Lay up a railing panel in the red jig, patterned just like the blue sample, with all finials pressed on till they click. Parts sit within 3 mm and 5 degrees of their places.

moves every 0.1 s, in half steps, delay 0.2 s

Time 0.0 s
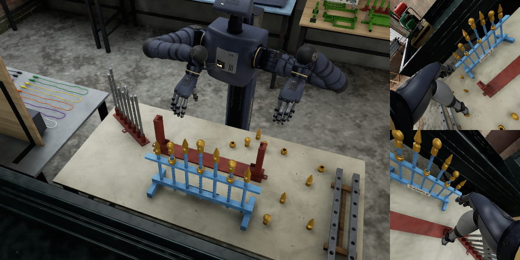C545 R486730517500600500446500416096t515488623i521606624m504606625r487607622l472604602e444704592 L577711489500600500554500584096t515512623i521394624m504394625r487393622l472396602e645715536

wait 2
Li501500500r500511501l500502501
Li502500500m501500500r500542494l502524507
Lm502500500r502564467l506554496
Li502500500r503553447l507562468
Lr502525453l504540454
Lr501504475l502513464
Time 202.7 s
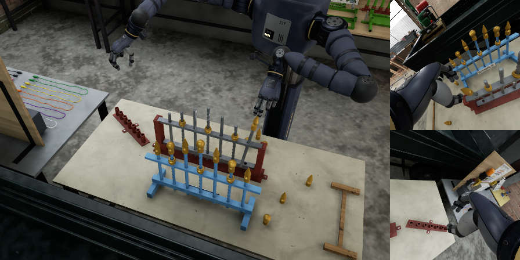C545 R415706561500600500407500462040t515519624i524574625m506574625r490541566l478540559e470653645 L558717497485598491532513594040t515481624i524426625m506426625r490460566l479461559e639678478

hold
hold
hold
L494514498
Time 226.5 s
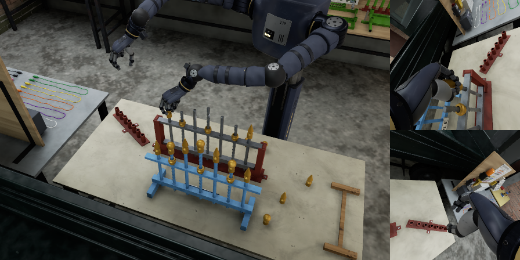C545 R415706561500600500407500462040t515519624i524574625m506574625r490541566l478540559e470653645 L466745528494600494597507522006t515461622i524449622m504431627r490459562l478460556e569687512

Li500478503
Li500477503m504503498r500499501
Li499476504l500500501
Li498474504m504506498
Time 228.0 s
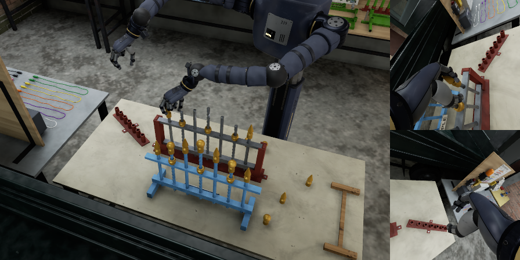C545 R416705561499600500407500462040t515519624i524574625m506574625r490541566l478540559e470653645 L468745529496600495597506523038t515481625i524437623m503420626r490460566l479461560e569687512

Lm507514494
Li492455498m508515494
Lm508516494
Li500505500m504509497
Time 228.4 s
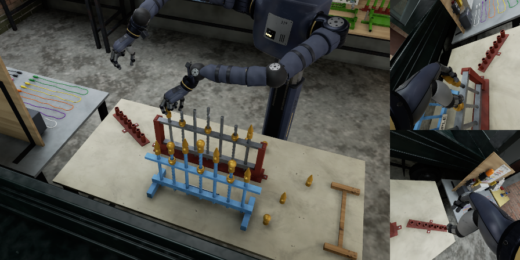C545 R416705561499600500407500462040t515519624i524574625m506574625r490541566l478540559e470653645 L468745530495600495597506523046t515483624i522423625m506422625r490460566l479461560e569687512

Li503526503m502502500
R508494498 L508494498i503528504m501494503
L508496498i501521502m499491503
L504498498m498491503
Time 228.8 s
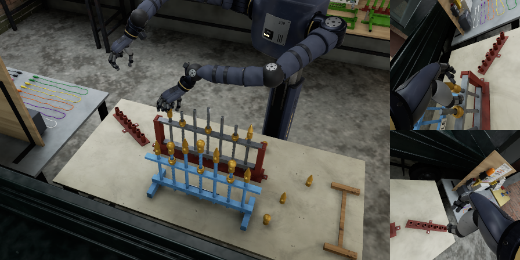C545 R414707561500600500407500462040t515519624i524574625m506574625r490541566l478540559e470654645 L465746531494600495597507521047t515483624i524408624m510435621r490460566l479461560e568687513

Lm498493502
R496502502 L496500502m497496501
hold
hold
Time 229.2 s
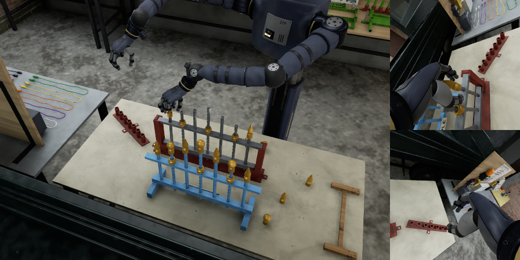C545 R415706561500600500407500462040t515519624i524574625m506574625r490541566l478540559e470653644 L466745530494600495597507522044t515483624i524423626m508424625r490460566l479461560e569687512

R504498500
L502500500
hold
hold
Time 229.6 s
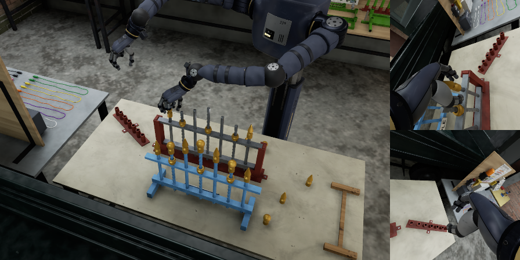C545 R415706561500600500407500462040t515519624i524574625m506574625r490541566l478540559e470653645 L466745530494600495597507522045t515483624i524423626m506423625r490460566l479461560e568687513

L496500494t500499500i499502499m500501500
L494498488t500495500i499503500m500502500
L493498484t500497500i500504500m500503500
L493500484t500497500i500501500m500501500
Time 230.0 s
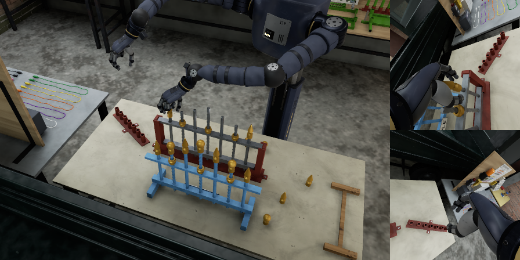C545 R415706561500600500407500462040t515519624i524574625m506574625r490541566l478540559e470653645 L465745530494600495597507522044t515483624i524424625m506424625r490460566l479461560e568687513

L496500490t501492499i500504499m500504499r500500498l500500498
L498500498t500499500i500501500m500501500r499500500l500501500
Lt500495500i500504500m500503500r500500499l500500499
Lt500501501i500499501m500499501r500500501l500500501
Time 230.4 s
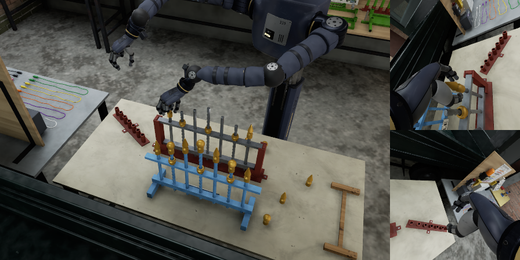C545 R415706561500600500407500462040t515519624i524574625m506574625r490541566l478540559e470653645 L464745527494600495597507522033t516476624i524428625m506428624r490460565l479461558e568687514

Lt500495500i500502500m500502500r500500499l500499500
Lt500497500i500504500m500504500r500500501l500500501
Lt500496500i500505500
Lt500497500i500505500m500504500
Lt500497500i500505500m500504500
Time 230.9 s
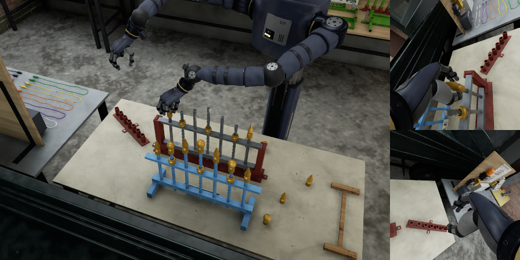C545 R415706561500600500407500462040t515519624i524574625m506574625r490541566l478540559e470653645 L464745527494600495597507522027t515473624i524431625m506430625r490460565l478461559e568687514

Lt499496500i500505500m500504500
Li500505500m500504500
Lt500501500i500505500m500504500
Li500501500m500504501
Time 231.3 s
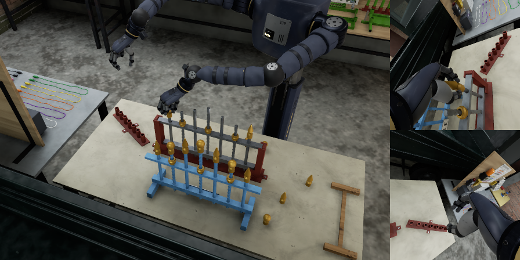C545 R415706561500600500407500462040t515519624i524574625m506574625r490541566l478540559e470653645 L464745527494600495597507522019t515470624i524437625m506435625r490460566l478461560e568687514

Lm500504501
Lm500505500
Lt500496499i500503499m500501499
Lt501490498i499505499m500502498r500500498l501500498
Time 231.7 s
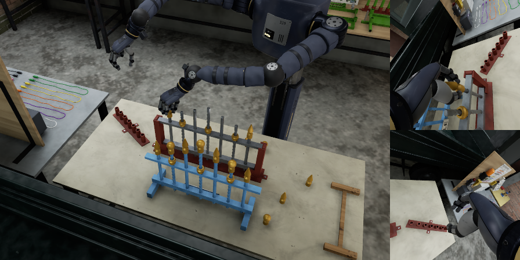C545 R415706561500600500407500462040t515519624i524574625m506574625r490541566l478540559e470653645 L464745527494600495597507522018t515472624i524439626m506439626r490460566l478461560e568687514

Lr500500497l501500497
Lt500492498m500503499
Lt500494499i499504499r500500497l500500497
Lm500504499r500500497
Li500504499l500499498
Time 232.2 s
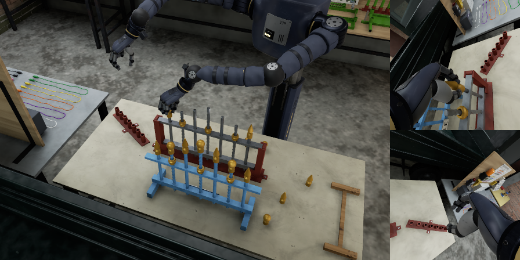C545 R415706561500600500407500462040t515519624i524574625m506574625r490541566l478540559e470653645 L464745527494600495597507522013t515468624i523440625m506439625r490460563l479461557e568687514

Lr500499498
L500502500m500504498
Lt500496499i500502500m500503499r500499500
Lt500499500i499500500m500501500r500500501
Lt500501500i500499500m500499500r500501501
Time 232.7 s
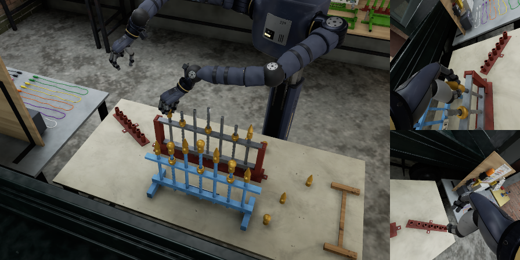C545 R415706561500600500407500462040t515519624i524574625m506574625r490541566l478540559e470654645 L464745527494600495597507522013t515469624i524442626m506440626r490459560l479460555e568687514

R500500500 Lt500502500i500497500m500498500r500501500
Lt500504500i500496500m500496500
Lt500505500i500495500m500495500
Lt500510500i500487500m500488500r500500502l500500502
Lt500506500i500488500m500491500r500499503
Lt500504500i500492500r499499503
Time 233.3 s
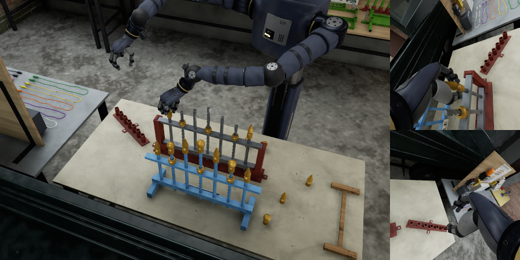C545 R415706561500600500407500462040t515519624i524574625m506574625r490541566l478540559e470654645 L464745527494600495597507522022t515473624i524437625m506435626r491460561l479460555e568687514

Li500498500r499500503l500500502
hold
Li500501500r500500502l500500502
hold
hold
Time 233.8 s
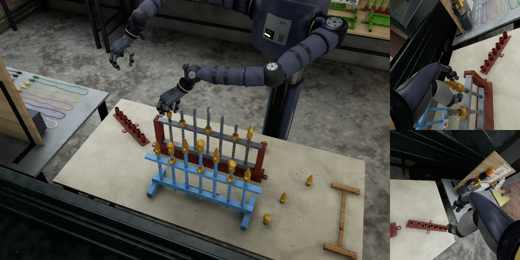C545 R415706561500600500407500462040t515519624i524574625m506574625r490541566l478540559e470654645 L464745527494600495597507522036t515479624i524428625m506427626r490460565l478460558e568687514

L500472500l501501501e500478494
L500442500t500504500i500496500m500497500
L502424500
L506422502t500503500i500497500
L522436505
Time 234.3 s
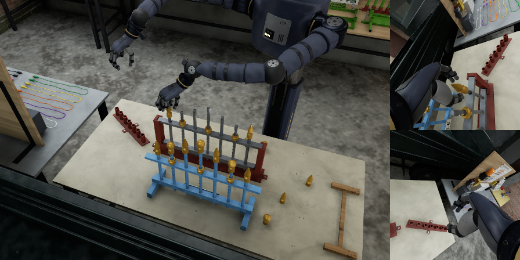C545 R415706561500600500407500462040t515519624i524574625m506574625r490541566l478540559e470653645 L464737527494600495597507522039t515480624i524426625m506426626r490460566l479461559e568683513

L544460512
L575484517e546486446
L597500523502502500500e560490438
L607520524
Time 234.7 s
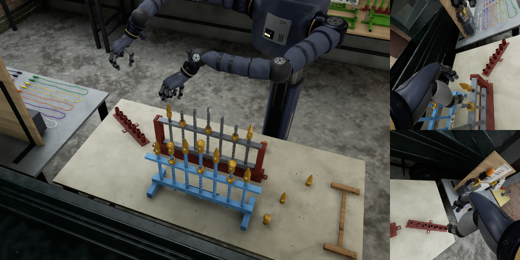C545 R415706561500600500407500462040t515519624i524574625m506574625r490541566l478540559e470653645 L470726529494600495597507522043t515482624i524424625m506424626r490460566l479461559e571677507

L607534520
L603548517
L598560513
L592568509502502498500
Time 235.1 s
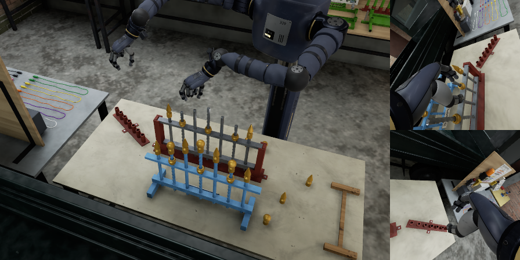C545 R415706561500600500407500462040t515519624i524574625m506574625r490541566l478540559e470654645 L492730533493600495597508521043t515482624i524424625m506424626r490460566l479461559e584678495

L588572507
L586574505e561540480
L586576503502500498500e563540484
L584578501e566542488
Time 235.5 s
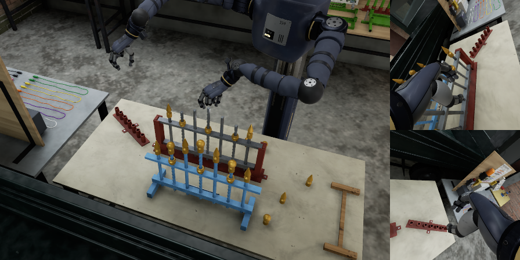C545 R415706561500600500407500462040t515519624i524574625m506574625r490541566l478540559e470654645 L512745535493600496598507520043t515482624i524424625m506424626r490460566l479461559e598687488

L582578501502500498500e568546494
L582578501e570546498
L582578499502502500500e572542502
L582580499e574538503
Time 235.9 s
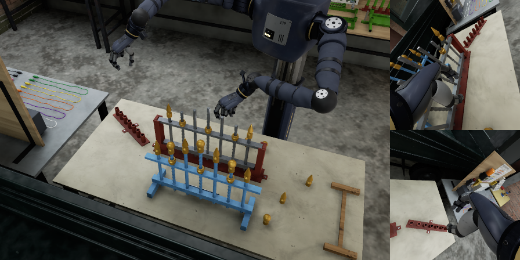C545 R415706561500600500407500462040t515519624i524574625m506574625r490541566l478540559e470653645 L530761535494600497598506520043t515482624i524424625m506424626r490460566l479461559e612696485

L580580497e572536508
L578580499e570534512
L574580497e567532516
L556570498502500500500e551526514
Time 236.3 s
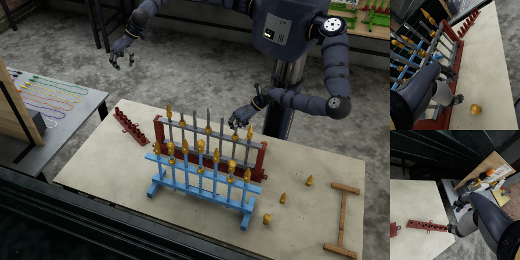C545 R415706561500600500407500462040t515519624i524574625m506574625r490541566l478540559e470653645 L547778535494600498598506519043t515482624i524424625m506424626r490460566l479461559e627705486

L536554499
L518530499
hold
hold
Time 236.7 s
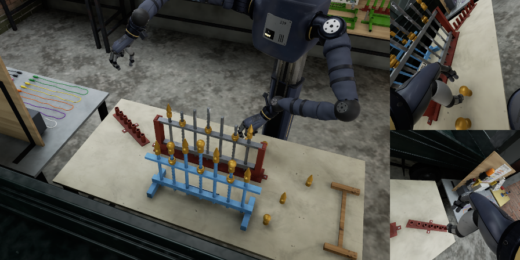C545 R415706561500600500407500462040t515519624i524574625m506574625r490541566l478540559e470654645 L558792534494600499598506519043t515482624i524424625m506424626r490460566l479461559e638711489

hold
L500518500
L500538502
L500546502
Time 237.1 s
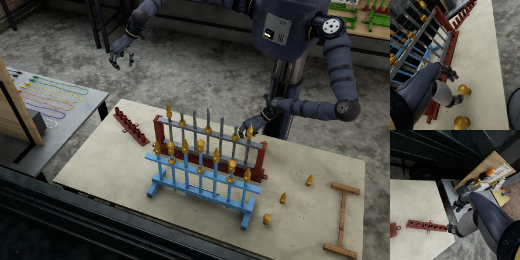C545 R415706561500600500407500462040t515519624i524574625m506574625r490541566l478540559e470653645 L558793534494600499598506519043t515482624i524424625m506424626r490460566l479461559e639711489

L498544500
L498536500e490516510
L500524500
L500512500
